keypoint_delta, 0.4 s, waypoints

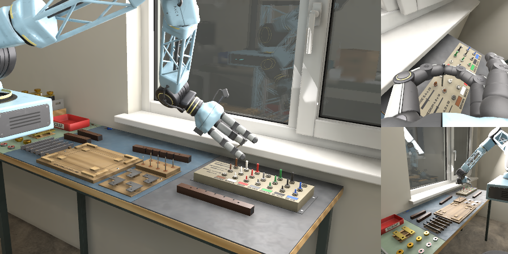R 178 383 1188, 83 53 -15, -8 -15 -98, 0, tips 0 -14 158, 30 100 174, 0 8 160, -30 101 174. Camera 509, 1 27 96, 100 -2 0

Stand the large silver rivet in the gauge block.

R588529457512481496511481496t500504497i500496502m500493496r500494502
